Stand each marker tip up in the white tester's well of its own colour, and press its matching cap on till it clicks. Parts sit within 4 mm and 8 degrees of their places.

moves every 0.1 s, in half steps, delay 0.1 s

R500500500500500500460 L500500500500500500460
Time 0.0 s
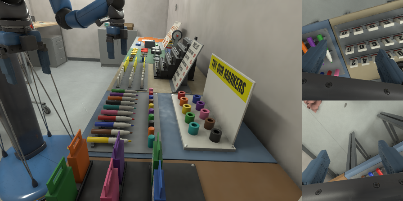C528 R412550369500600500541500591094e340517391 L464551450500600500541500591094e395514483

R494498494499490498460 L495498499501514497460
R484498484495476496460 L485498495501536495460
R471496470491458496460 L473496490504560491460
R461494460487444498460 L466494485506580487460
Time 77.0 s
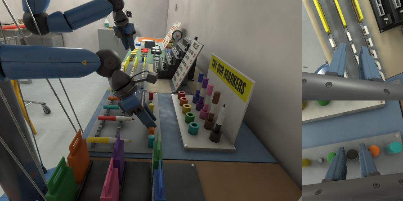C528 R507582357557582500500500400023e402517325 L476546478522590538587500450027e391515429

hold
hold
R498492500
R502478498500504500500
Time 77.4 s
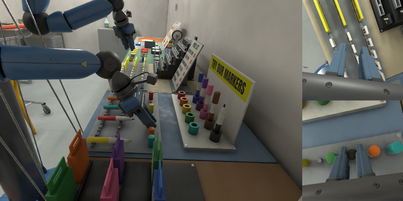C528 R507582358557582500500500400018e403517325 L476546478522590538587500450027e391515429

R516454497500508500500
R532438493498510500500
R553434487498510500500
R571436482500512500500
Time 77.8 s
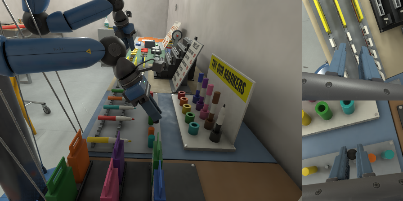C528 R512571356557582497494500400018e405517326 L476546478522590538587500450027e391515429

R583438481500514500500
R587438480500514500500
R586440478500512500500
R584444478500512500500
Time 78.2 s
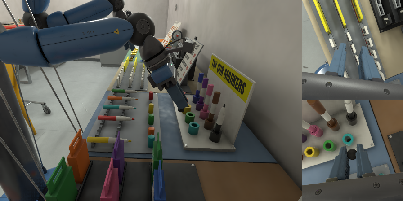C528 R531557352556582491484500401018e420517332 L476546478522590538587500450027e391515429

R583452481500512500500
R579460481500512500500
R559474487500508500500
R535486491500504500500
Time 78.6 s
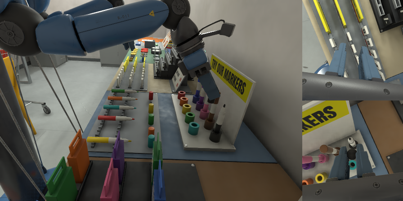C528 R548547348555582487476500403018e438512336 L476546478522590538587500450027e391515429

R516492497
hold
hold
R500500500
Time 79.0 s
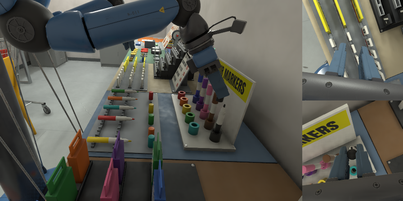C528 R552546347555583486475500403018e443510336 L476546478522590538587500450027e391515429

hold
R502500500
R512502499
R522506500498502498500
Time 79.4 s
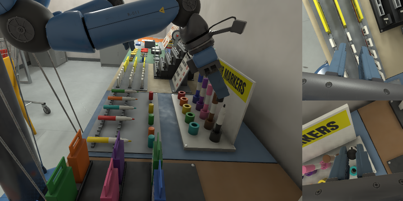C528 R552547347555583486475500403018e443510336 L476546478522590538587500450027e391515429

R520514500
R512522501
R506530499
R500536500
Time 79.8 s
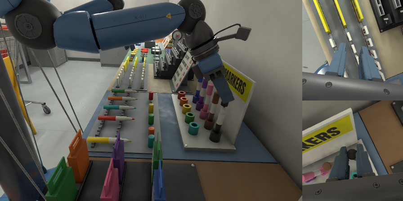C528 R556551347555582485474499403018e446509337 L476546478522590538587500450027e391515429

R498542500502500502500
R498542500503500506500
R496536498
R496540498501500506500
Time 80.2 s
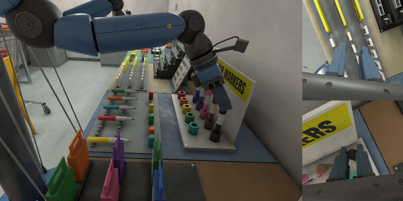C528 R556556347555582485474500403018e447508337 L475546478522590538587500450027e391515429

hold
hold
R498522498500500504510
R498506498500500502509
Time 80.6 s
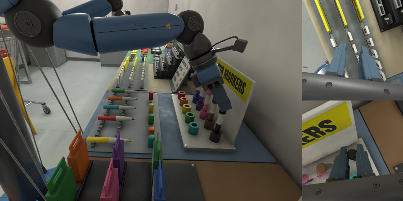C528 R556556347555582485474500403018e447508337 L475546478523590538587499450027e390515429

R500502498500500502500
hold
hold
hold
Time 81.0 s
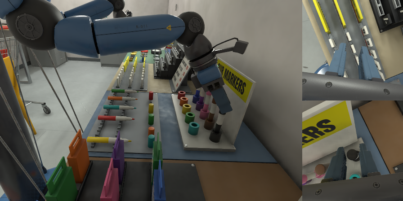C528 R556557347555582485474499403027e446509337 L476546478522590538587500450027e391516429

R498496500
hold
hold
hold
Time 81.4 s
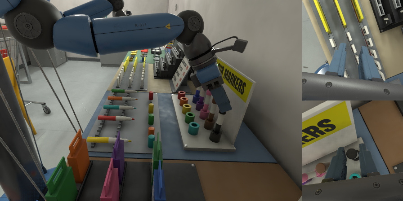C528 R556556347555582485474500403027e446509337 L476546478522590538587500450027e391515429

hold
hold
R496496500
R488484503500498502500
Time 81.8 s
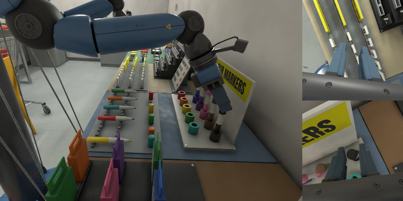C528 R556556347555582485474500403027e446509337 L476546478522590538587500450027e391515429

R476472506501498506500
R455468516501496512500
R434476526504494518500
R417502538504492524500
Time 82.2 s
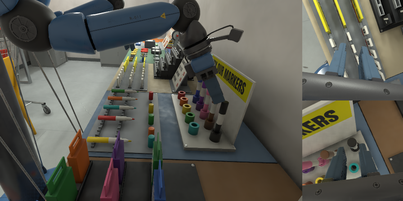C528 R548550350550586487477499403027e443510337 L476546478522590538587500450027e391515429

R406528545503492528500
R402542549503492528500
R402544549504492528500
R402542549504492528500
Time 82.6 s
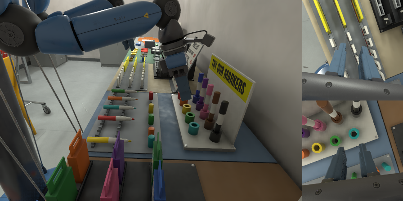C528 R528556359533594492483497402027e436513337 L476546478522590538587500450027e391515429

R402540549504492528500
R402542547503490530500
R402540547503490530500
R400540549504492528500
